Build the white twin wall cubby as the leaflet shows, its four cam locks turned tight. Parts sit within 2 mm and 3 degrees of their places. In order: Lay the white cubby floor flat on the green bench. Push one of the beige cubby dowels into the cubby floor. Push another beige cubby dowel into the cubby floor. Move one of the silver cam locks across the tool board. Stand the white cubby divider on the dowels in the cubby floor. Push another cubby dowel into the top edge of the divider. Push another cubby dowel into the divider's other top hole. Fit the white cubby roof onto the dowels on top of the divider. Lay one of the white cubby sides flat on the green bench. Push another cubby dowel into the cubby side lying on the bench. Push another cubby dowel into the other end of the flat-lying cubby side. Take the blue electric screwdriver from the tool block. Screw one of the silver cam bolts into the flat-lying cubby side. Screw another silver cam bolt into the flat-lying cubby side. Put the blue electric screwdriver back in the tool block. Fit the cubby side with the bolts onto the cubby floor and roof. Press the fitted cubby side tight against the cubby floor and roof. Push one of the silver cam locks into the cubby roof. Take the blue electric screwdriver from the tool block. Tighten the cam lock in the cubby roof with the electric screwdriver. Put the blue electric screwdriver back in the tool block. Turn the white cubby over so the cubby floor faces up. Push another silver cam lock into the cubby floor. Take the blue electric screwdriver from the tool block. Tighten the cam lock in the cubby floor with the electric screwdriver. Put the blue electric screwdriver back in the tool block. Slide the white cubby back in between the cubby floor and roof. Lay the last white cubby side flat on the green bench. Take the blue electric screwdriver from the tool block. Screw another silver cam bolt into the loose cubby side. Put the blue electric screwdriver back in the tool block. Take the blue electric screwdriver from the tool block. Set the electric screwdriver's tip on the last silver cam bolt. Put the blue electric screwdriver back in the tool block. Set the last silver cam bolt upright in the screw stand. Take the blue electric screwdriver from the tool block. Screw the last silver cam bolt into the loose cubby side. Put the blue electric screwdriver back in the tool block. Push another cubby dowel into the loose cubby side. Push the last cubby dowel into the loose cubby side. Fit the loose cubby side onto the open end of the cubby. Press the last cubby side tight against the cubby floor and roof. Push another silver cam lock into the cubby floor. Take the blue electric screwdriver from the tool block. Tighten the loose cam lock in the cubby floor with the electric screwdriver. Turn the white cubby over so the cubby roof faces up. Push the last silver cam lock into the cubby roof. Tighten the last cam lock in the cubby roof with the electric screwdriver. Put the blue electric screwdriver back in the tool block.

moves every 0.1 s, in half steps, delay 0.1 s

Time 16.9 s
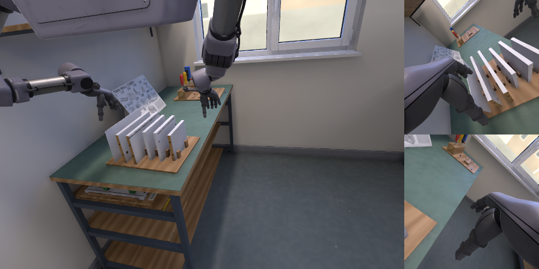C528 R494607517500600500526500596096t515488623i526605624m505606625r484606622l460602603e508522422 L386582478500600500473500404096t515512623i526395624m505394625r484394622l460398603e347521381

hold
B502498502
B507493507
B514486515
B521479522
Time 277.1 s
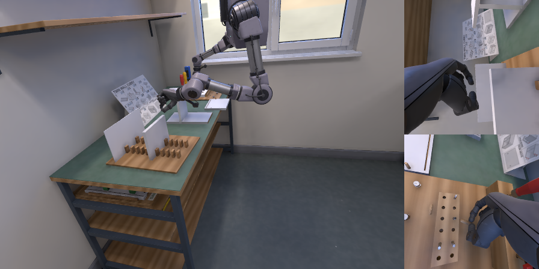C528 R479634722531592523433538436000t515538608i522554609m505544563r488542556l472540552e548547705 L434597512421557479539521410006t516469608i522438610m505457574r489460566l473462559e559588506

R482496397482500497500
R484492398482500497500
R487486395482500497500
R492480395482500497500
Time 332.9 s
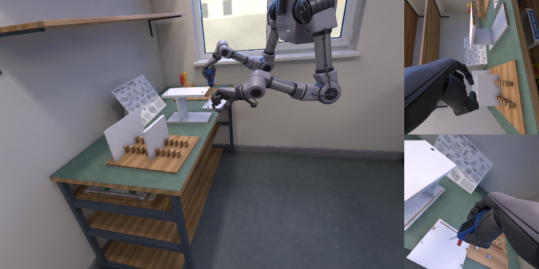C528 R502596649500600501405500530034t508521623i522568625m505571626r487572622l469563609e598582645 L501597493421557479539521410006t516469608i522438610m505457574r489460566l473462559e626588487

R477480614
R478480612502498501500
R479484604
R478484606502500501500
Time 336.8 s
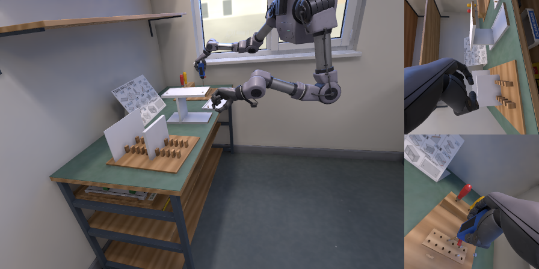C528 R486597718499600505404498527034t509520624i522568625m505571626r487572622l469563609e584555676 L501597494421557479539521410006t516469608i522438610m505457574r489460566l473462559e626587487

hold
hold
R500496500
R500490500
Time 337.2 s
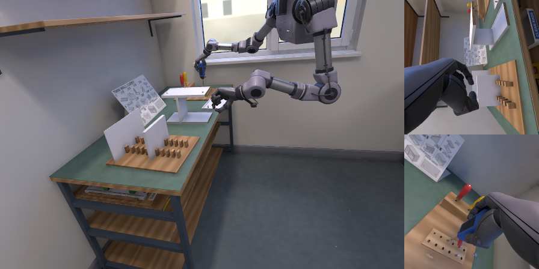C528 R486597718500600505404498527034t509520624i522568625m505571626r487572622l469563609e584555676 L501597494421557479539521410006t516469608i522438610m505457574r489460566l473462559e626587487

R500486500t506539486
R499482502
R499480502
R499476502
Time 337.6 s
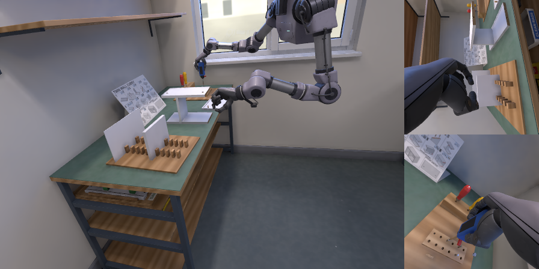C528 R486595718499600505404498527034t508520624i522568625m505571626r487572622l469563609e584554677 L501597493421557479539521410006t516469608i522438610m505457574r489460566l473462559e626588487

R500474500
R500474500
R499480502
R499486502
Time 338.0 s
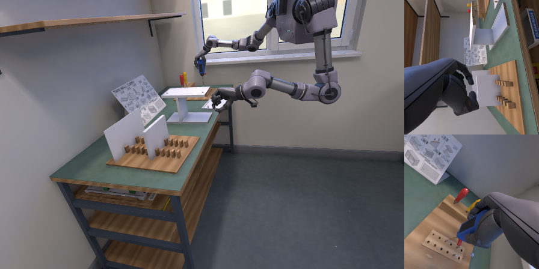C528 R486590718499600505404498527034t508520624i522568625m505571626r487572622l469563609e585552679 L501597493421557479539521410006t516469608i522438610m505457574r489460566l473462559e626587487

hold
hold
hold
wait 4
R509496463500484500500
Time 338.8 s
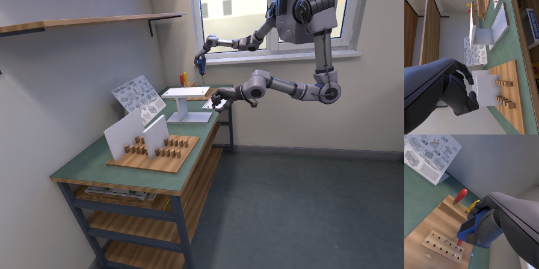C528 R486589718499600505404498527034t508520624i522568625m505571626r487572622l469563609e585552679 L501597493421557479539521410006t516469608i522438610m505457574r489460566l473462559e626587487

R519496421500468500500
R528500406500464500500
R527500403500462500500
R524498406500462500500
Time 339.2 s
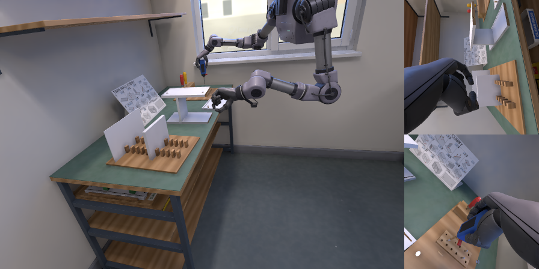C528 R491589700498600505400498502034t508520624i522568625m505571626r487572622l469563609e596549684 L501597493421557479539521410006t516469608i522438610m505457574r489460566l473462559e626587487

R524496406498462499500
R524498404497462501500
R526498405497462501500
R526498405500462500500
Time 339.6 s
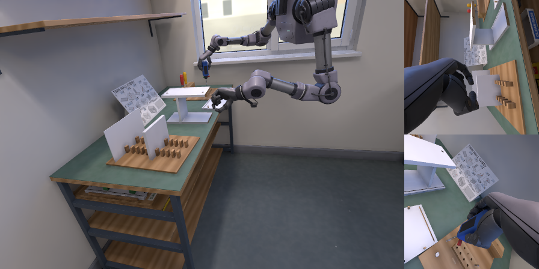C528 R497589680496600504403497474034t508520624i522568625m505571626r487572622l469563609e603546687 L501597494421557479539521410006t516469608i522438610m505457574r489460566l473462559e626587487

R526498407500462500500
R524498404498462499500
R524498406498462499500
R524498404500462500500
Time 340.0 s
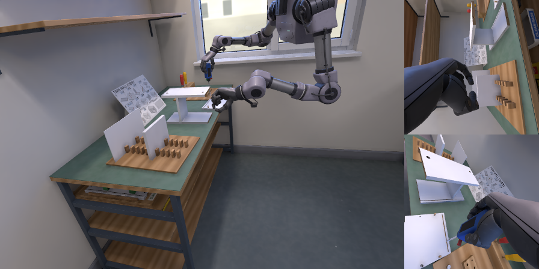C528 R502589660496600502414498449034t508520624i522568625m505571626r487572622l469563609e604550685 L501597494421557479539521410006t516469608i522438610m505457574r489460566l473462559e626588487

R524498406500464500500
R524498406498464499500
R524498404498462499500
R522500410500464500500
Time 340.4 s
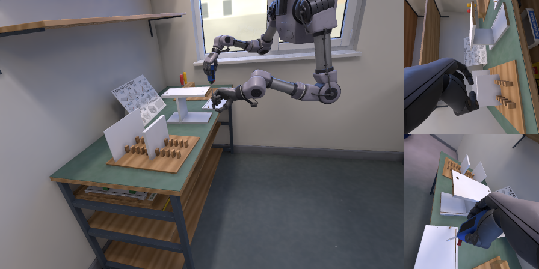C528 R508589639495600501431497427034t508520624i522568625m505571626r487572622l469563609e602563674 L501597494421557479539521410006t516469608i522438610m505457574r489460566l473462559e626588487

R520502420499468502500
R513514447500478500500
R506526474500490500500
R501524492500496500500
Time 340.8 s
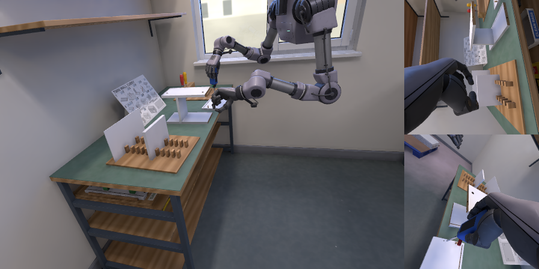C528 R511593627494600500444497417034t508520624i522568625m505571626r487572622l469563609e600574661 L501597493421557479539521410006t516469608i522438610m505457574r489460566l473462559e626588487

R501514498
R500504500
hold
hold
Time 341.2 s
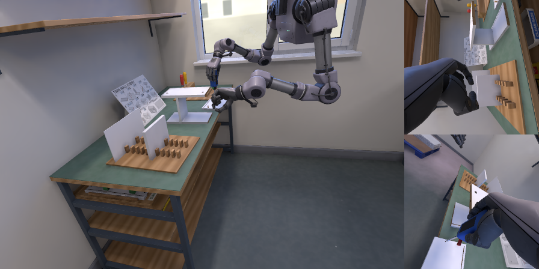C528 R511595627495600500445497417034t508520624i522568625m505571626r487572622l469563609e600575659 L501597494421557479539521410006t516469608i522438610m505457574r489460566l473462559e626587487

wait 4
R498502499500508500500
R496508498500516500500
R497512497500516500500
R499510497500514500500
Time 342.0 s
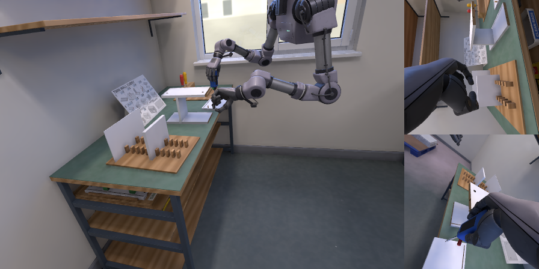C528 R511596626495600500439497421034t508520624i522568625m505571626r487572622l469563609e601577656 L501597494421557479539521410006t516469608i522438610m505457574r489460566l473462559e626587487

R500506500500510500500
R500504500500506500500
hold
R498498499
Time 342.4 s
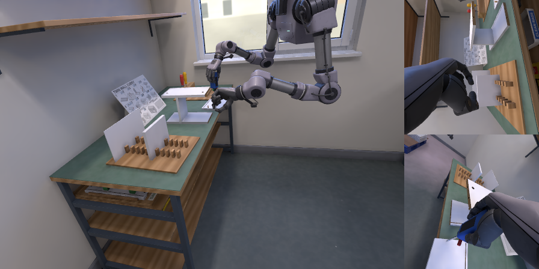C528 R511598626495600501434497425034t508520624i522568625m505571626r487572622l469563609e603578654 L501597494421557479539521410006t516469608i522438610m505457574r489460566l473462559e626587487

hold
hold
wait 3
R499498502
R499500502
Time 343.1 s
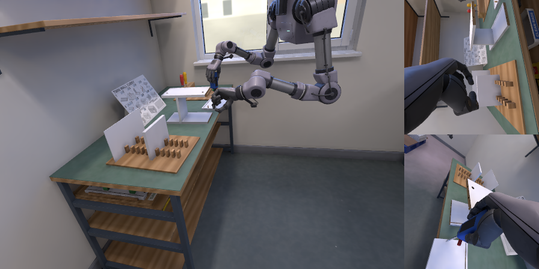C528 R511598626495600501434497425034t508520624i522568625m505571626r487572622l469563609e602578654 L501597494421557479539521410006t516469608i522438610m505457574r489460566l473462559e626587487

hold
R500500500
R500500500
R500502500
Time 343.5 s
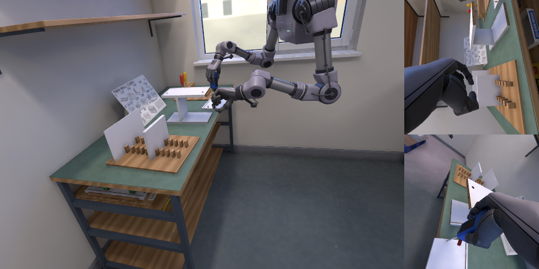C528 R511598626495600501434497425034t508520624i522568625m505571626r487572622l469563609e603578654 L501597494421557479539521410006t516469608i522438610m505457574r489460566l473462559e626587487

R500504500
R500504500
hold
hold
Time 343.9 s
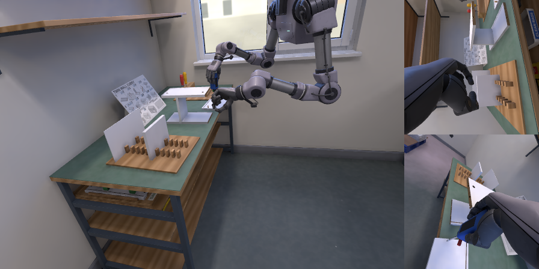C528 R511600626495600501434497425034t508520624i522568625m505571626r487572622l469563609e603579654 L501597494421557479539521410006t516469608i522438610m505457574r489460566l473462559e626587487

hold
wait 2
R496498498499516502500
R494498498499532502500
R496500494500538500500
